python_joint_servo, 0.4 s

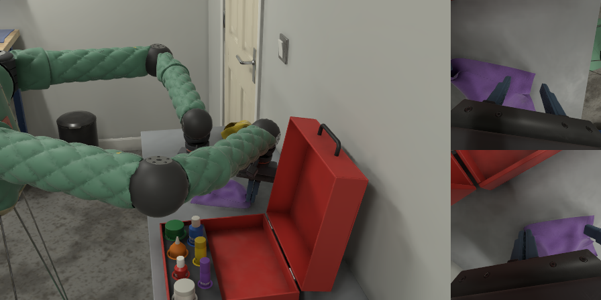R joints 91 35 -100 91 -82 83 -22, 825 -128 39, -15 4 -99, -96 23 15, 2. L joints 87 24 -94 108 85 -86 -27, 675 -67 51, 0 0 -100, -93 37 0, 61. Torso joints 607. Base. Camera 531 -1376 831, 15 88 -45, 99 -17 1
right.servo_j([1.588, 0.606, -1.749, 1.581, -1.425, 1.452, -0.386])
right.gripper.move(0.002)
left.servo_j([1.522, 0.412, -1.648, 1.882, 1.490, -1.494, -0.473])
left.gripper.move(0.061)
torso.move(0.607)
base.move(0.000, 0.000, 0.000)

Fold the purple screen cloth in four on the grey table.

right.servo_j([1.584, 0.602, -1.744, 1.573, -1.406, 1.461, -0.381])
right.gripper.move(0.006)
left.servo_j([1.479, 0.393, -1.671, 1.864, 1.436, -1.460, -0.501])
